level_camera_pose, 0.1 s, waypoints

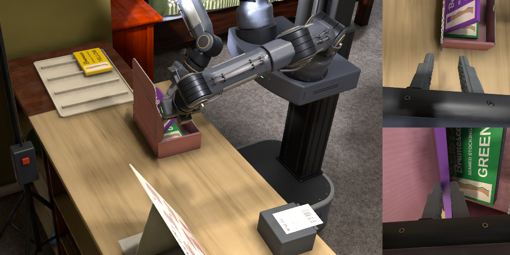R -31 1016 1476, -56 79 -26, 72 61 33, 11. L -16 931 1262, -24 80 55, 91 0 41, 34. Base. Camera 1870, 3 61 79, 100 -4 0
R492754619444579474572561533011 L496733565476580555591500541034 B500500500

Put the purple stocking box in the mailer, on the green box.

R492758619444579474572562532051 L496733566
